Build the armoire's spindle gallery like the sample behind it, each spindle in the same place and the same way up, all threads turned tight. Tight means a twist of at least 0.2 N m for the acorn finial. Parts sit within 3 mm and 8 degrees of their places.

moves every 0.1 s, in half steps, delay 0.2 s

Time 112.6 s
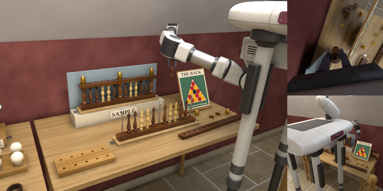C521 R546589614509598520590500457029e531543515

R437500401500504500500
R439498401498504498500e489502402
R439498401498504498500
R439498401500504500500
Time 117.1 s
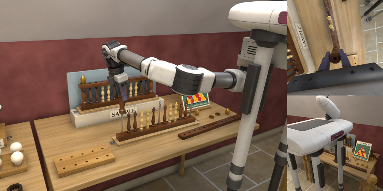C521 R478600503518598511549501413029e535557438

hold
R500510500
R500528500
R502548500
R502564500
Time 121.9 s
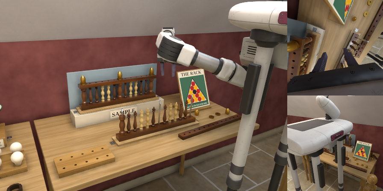C521 R538593577506600501590495458052e526539486

R569488590496480503500
R571486588496478503500
R571486588496478503500
R571488588496480503500
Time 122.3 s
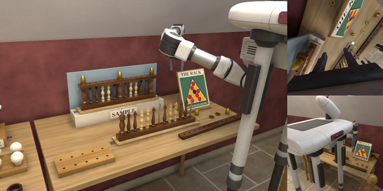C521 R553590595504600497596495471052e530539508

R571488588496480503500
R571490588496480503500
R571496588494478503500
R571510588494478503500
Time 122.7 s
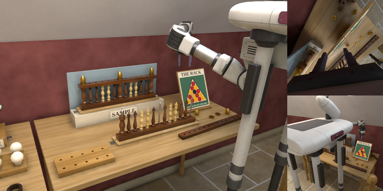C521 R567587613503600494599497486052e541536529

R569526586496480503500
R564548579497482504500
R556568568497484504500
R543588554498488502500
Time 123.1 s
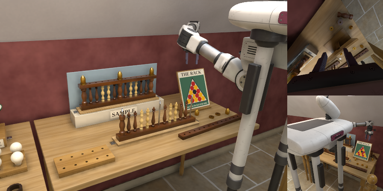C521 R582589630502599490600498501052e557539549

R531602540498492502500
R519610525500494502500
R513612512
R503600504
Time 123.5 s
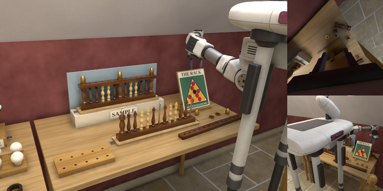C521 R592605642502599487599500510052e569549561

R502578500
R500548500
R500520500
R500504500
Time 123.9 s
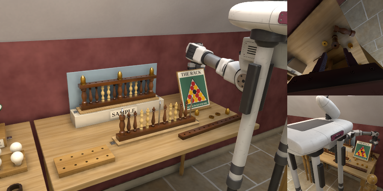C521 R593625643501599487599500512052e570559564

hold
hold
R501510504
R505522509
R505538509
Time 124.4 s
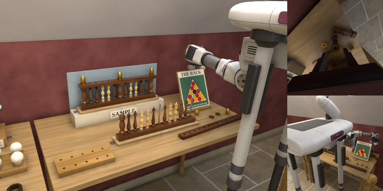C521 R593627643501599488599500512052e569561564

R501544504
R498542500
R500534500
R502520500
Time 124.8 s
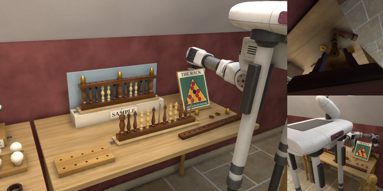C521 R594634645501599488599500512052e571564565

hold
hold
R498498500500500500460
R500500500500500500460
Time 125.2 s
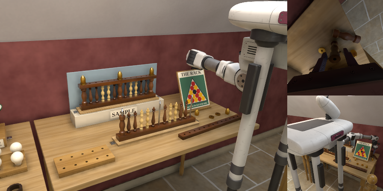C521 R594638645501599488599500512052e572567565

R500500500500500500460
hold
R500500500500500500462
hold
R498496500
